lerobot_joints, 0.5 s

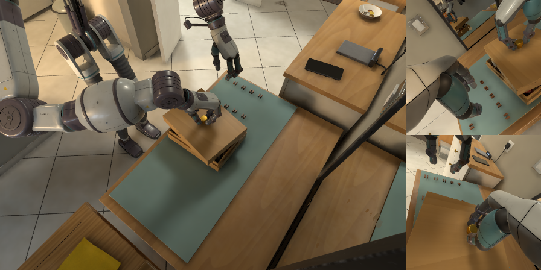R joints 59 35 -49 98 63 -68 -11, 706 -72 155, -1 0 -100, 56 83 -1, 12, tips 21 39 153, 34 76 156, 8 68 153. L joints 74 53 -76 120 39 -70 60, 637 146 183, 0 0 -100, -99 17 0, 43, tips 22 -26 154, 30 -89 155, 6 -90 155. Torso joints 544. Camera 1025 -485 899, -32 41 -85, 79 61 -1
{"right_j1.pos": 58.6, "right_j2.pos": 35.3, "right_j3.pos": -49.3, "right_j4.pos": 97.6, "right_j5.pos": 63.5, "right_j6.pos": -67.9, "right_j7.pos": -11.4, "right_grip.pos": 10, "right_thumb_x.pos": 21.5, "right_thumb_y.pos": 39.2, "right_thumb_z.pos": 152.9, "right_index_x.pos": 33.9, "right_index_y.pos": 75.9, "right_index_z.pos": 155.5, "right_middle_x.pos": 8.1, "right_middle_y.pos": 67.8, "right_middle_z.pos": 152.9, "left_j1.pos": 73.9, "left_j2.pos": 52.7, "left_j3.pos": -75.8, "left_j4.pos": 119.7, "left_j5.pos": 39.5, "left_j6.pos": -70.4, "left_j7.pos": 60.2, "left_grip.pos": 36, "left_thumb_x.pos": 21.6, "left_thumb_y.pos": -26.4, "left_thumb_z.pos": 153.6, "left_index_x.pos": 30.1, "left_index_y.pos": -89.3, "left_index_z.pos": 155.1, "left_middle_x.pos": 5.6, "left_middle_y.pos": -89.8, "left_middle_z.pos": 155.0, "t1.pos": 543.8}

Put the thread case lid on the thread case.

{"right_j1.pos": 59.7, "right_j2.pos": 33.4, "right_j3.pos": -50.3, "right_j4.pos": 94.0, "right_j5.pos": 68.8, "right_j6.pos": -68.5, "right_j7.pos": -21.1, "right_grip.pos": 0, "right_thumb_x.pos": 25.2, "right_thumb_y.pos": 66.7, "right_thumb_z.pos": 142.3, "right_index_x.pos": 30.0, "right_index_y.pos": 54.1, "right_index_z.pos": 147.3, "right_middle_x.pos": 8.9, "right_middle_y.pos": 63.8, "right_middle_z.pos": 152.1, "left_j1.pos": 73.8, "left_j2.pos": 52.8, "left_j3.pos": -75.8, "left_j4.pos": 119.8, "left_j5.pos": 39.5, "left_j6.pos": -70.3, "left_j7.pos": 60.3, "left_grip.pos": 36, "left_thumb_x.pos": 20.9, "left_thumb_y.pos": -26.1, "left_thumb_z.pos": 153.6, "left_index_x.pos": 30.1, "left_index_y.pos": -89.3, "left_index_z.pos": 155.1, "left_middle_x.pos": 5.7, "left_middle_y.pos": -89.8, "left_middle_z.pos": 154.9, "t1.pos": 544.0}
